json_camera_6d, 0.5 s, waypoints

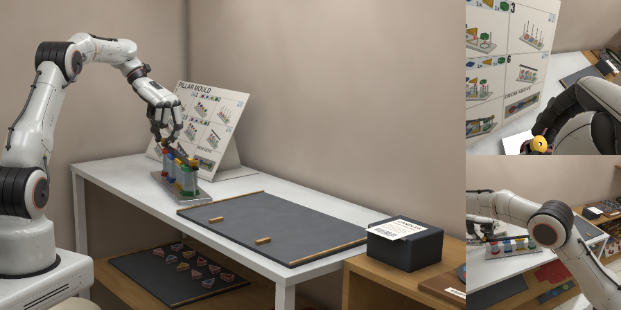R -217 -58 2013, 0 97 23, 90 11 -43, 20, tips 21 46 176, 34 87 178, 9 87 178, -14 61 80, -31 59 72. Base. Camera 1350, 0 -97 -24
{"arm": {"position": [-0.217, -0.058, 2.013], "rotation": [0.440, -0.210, 0.873, 0.898, 0.106, -0.427], "gripper": 0.020, "thumb": [0.021, 0.046, 0.176], "index": [0.034, 0.087, 0.178], "middle": [0.009, 0.087, 0.178], "ring": [-0.014, 0.061, 0.080], "little": [-0.031, 0.059, 0.072]}, "base": [0.000, 0.000, 0.000]}

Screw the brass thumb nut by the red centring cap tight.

{"arm": {"position": [-0.217, -0.068, 2.010], "rotation": [0.216, -0.228, 0.950, 0.976, 0.051, -0.210], "gripper": 0.027, "thumb": [0.021, 0.042, 0.176], "index": [0.034, 0.092, 0.178], "middle": [0.009, 0.092, 0.178], "ring": [-0.014, 0.060, 0.080], "little": [-0.030, 0.059, 0.073]}, "base": [0.000, -0.001, 0.000]}
